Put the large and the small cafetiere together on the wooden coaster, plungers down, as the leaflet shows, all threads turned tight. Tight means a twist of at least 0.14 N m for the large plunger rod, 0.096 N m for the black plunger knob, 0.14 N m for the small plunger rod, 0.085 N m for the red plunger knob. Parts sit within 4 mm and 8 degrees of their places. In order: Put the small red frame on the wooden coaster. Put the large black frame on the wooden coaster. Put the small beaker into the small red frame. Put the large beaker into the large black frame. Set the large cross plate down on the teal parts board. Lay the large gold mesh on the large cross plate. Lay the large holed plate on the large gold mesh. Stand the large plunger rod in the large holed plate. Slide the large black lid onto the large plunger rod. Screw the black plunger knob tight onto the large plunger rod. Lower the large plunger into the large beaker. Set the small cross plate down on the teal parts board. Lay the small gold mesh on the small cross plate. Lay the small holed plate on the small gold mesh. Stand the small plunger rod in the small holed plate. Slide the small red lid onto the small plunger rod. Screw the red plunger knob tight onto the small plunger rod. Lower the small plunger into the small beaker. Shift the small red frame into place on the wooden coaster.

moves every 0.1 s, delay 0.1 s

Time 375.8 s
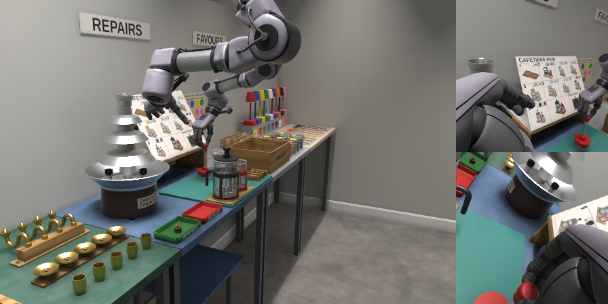C513 R474583655501600501422501438014t515532624i522562624m505560624r488541556l472539552e538497624 L457535540538568563568525431096t515510624i526397625m505396625r484396621l461399604e522484458

R502505498500555501500
R502505497500551501500
R502505497500548500500
R501505498500545500500
R501505498501543500500
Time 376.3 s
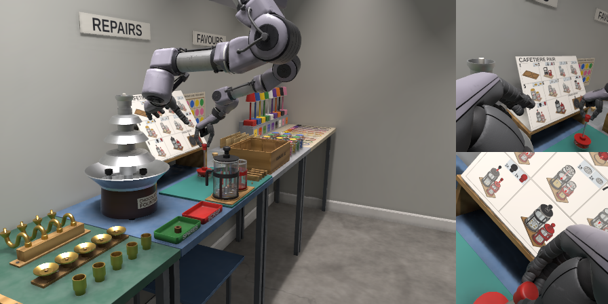C513 R474583655501600499404501527014t515532624i522562624m505560624r488543556l472540551e553499607 L457535540538568563568525431096t515510624i526397625m505396625r484396621l461399604e522484458

R501505497501541500500
R501505497501541500500
R501505498500541500500
R501505498500543500500
R501505498500548499500
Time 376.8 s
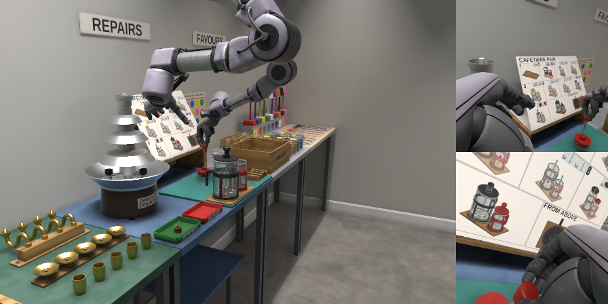C513 R473583655499600499450500586014t515532624i522562625m505560624r488543556l472540551e547502591 L457535540538568563568525431096t515510624i526397625m505396625r484396621l461399604e522484458

R501505498500552499500
R501505499500555499500
R502505499500555499500
R502505498500555499500
R502505498500554499500
